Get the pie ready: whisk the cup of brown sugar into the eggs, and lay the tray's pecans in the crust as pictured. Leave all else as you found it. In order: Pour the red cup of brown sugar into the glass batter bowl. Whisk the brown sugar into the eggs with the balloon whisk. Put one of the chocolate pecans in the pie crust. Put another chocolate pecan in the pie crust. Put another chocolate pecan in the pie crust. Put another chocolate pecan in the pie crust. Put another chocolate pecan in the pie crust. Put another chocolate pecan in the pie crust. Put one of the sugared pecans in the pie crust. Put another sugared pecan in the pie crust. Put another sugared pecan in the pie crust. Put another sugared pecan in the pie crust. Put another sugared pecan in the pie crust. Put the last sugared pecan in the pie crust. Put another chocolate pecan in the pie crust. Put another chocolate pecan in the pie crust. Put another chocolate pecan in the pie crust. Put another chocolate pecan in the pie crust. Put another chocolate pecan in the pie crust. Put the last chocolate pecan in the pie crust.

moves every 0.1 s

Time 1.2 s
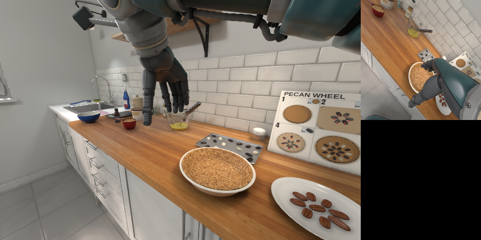C517 R487521323500600500534500594096t515488623i521606624m504606625r487607622l472604602e546498256 E520517

R499500499
R499498499
R499495499e500495500
R499490499e500490500
R499485499e501485501
R499480499e500481501
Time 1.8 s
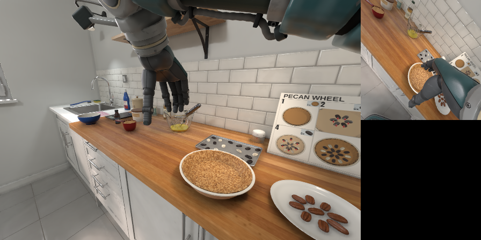C517 R487521323500600500534500594096t515488623i521606624m504606625r487607622l472604602e546498256 E520517

R499476499e499478500
R499472499e498478500
R499473499e498478500
R499477499e500478500
R499479499e501478500
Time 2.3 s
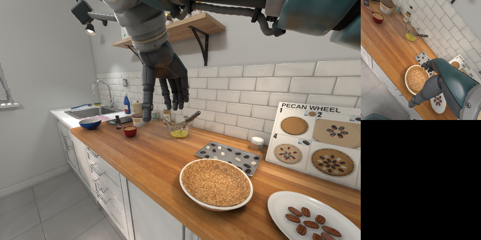C517 R487519323500600500534500594096t515488623i521606624m504606625r487607622l472604602e546498256 E520517

R500478499e501478501
R500477499e500478501
R499479499e501479501
R499478499e500479501
R499479499e500479500
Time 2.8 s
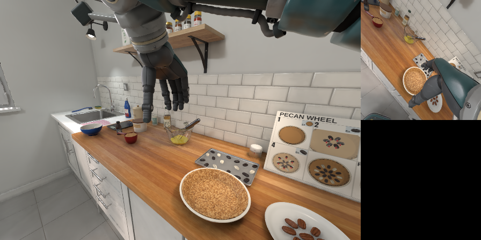C517 R487519323500600500534500594096t515488623i521606624m504606625r487607622l472604602e546497256 E520517

R499478499e499479500
R499479499e500479501
R499477499e500478501
R499477499e500478501
R499477499e500478500
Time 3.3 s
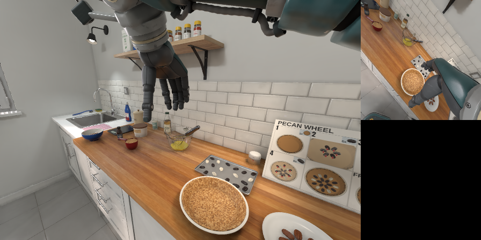C517 R487519323500600500534500594096t515488623i521606624m504606625r487607622l472604602e546498256 E520517

R499479499e500478500
R499479499e501479501
R499478499e501479501
R499478499e501478501
R499477499e500477500
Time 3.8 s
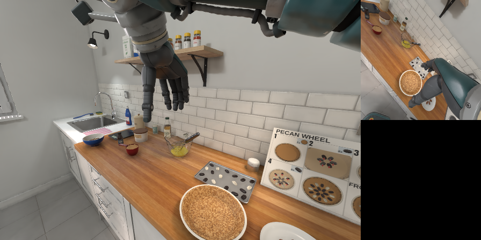C517 R487519323500600500534500594096t515488623i521606624m504606625r487607622l472604602e546498256 E520517

R499477498e500478500
R499479498e500479500
R499483499e502480501
R499488499e503483502
R499493499e502490501
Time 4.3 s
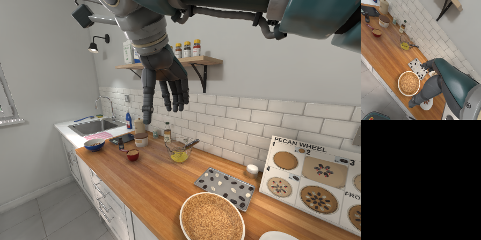C517 R487521323500600500534500594096t515488623i521606624m504606625r487607622l472604602e546498256 E520517

hold
hold
hold
B501503499
B503508498
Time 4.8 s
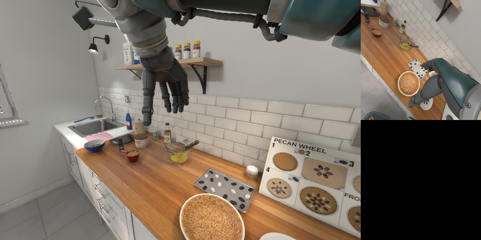C517 R487521323499600500534500594096t515488623i521606624m504606625r487607622l472604602e546498256 E520517

B506514495
R497500501 B508520493
B511527491
B513533490
B516538488
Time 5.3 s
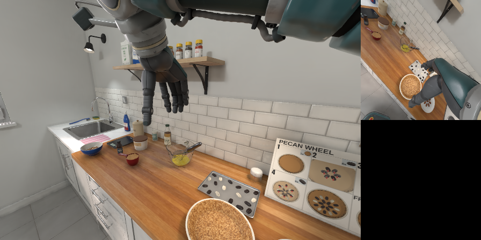C517 R487521323499600500534500594096t515488623i521606624m504606625r487607622l472604602e547498255 E520517

B518543487
B520548485
B521552483
B523555482
B525558481
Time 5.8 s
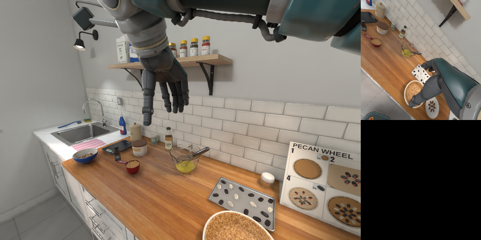C517 R487521323500600500534500594096t515488623i521606624m504606625r487607622l472604602e548498255 E520517

B526562480
B527564479
B527566479
B528567479
B528567478
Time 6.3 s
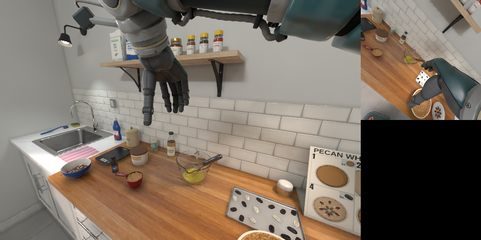C517 R487521323500600500534500594096t515488623i521606624m504606625r487607622l472604602e549498254 E520517

B528567478
B528566478
B527566479
B527564479
B526561480
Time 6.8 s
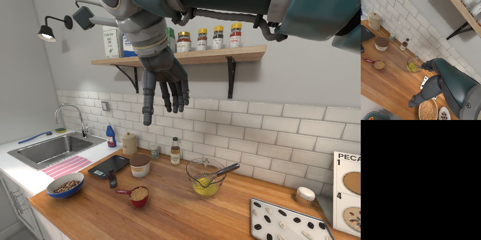C517 R487521323500600500534500594096t515488623i521606624m504606625r487607622l472604602e549498254 E520517

B525558481
B522555483
B521551484
B519546485
B517541486
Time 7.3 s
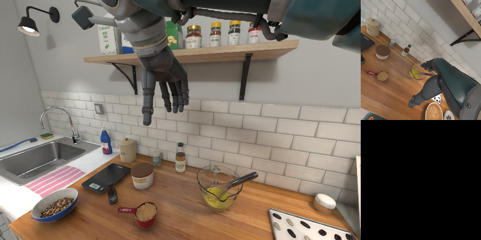C517 R487521323500600500534500594096t515488623i521606624m504606625r487607622l472604602e548498254 E520517

B515536488
B513531490
B510526492
B507520494
B505513496
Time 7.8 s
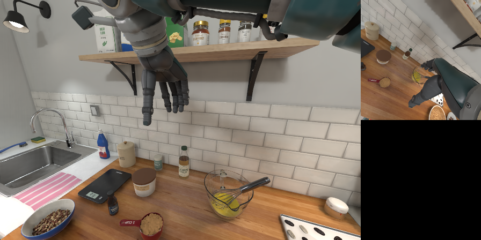C517 R487521323500600500534500594096t515488623i521606624m504606625r487607622l472604602e547498255 E520517

B503506498
hold
hold
hold
hold
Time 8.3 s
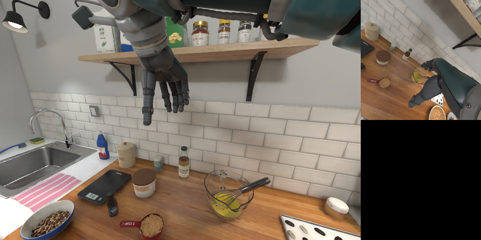C517 R487521323500600500534500594096t515488623i521606624m504606625r487607622l472604602e546498256 E520517

hold
E498503
E485521
E464551
E443581
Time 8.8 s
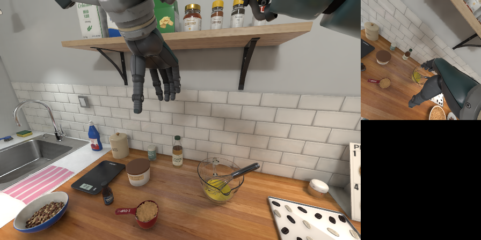C523 R479518322500600500526500596096t515488623i521606624m504606625r487607622l472604602e544495260 E515523

E433597
E438590
E457562
hold
hold
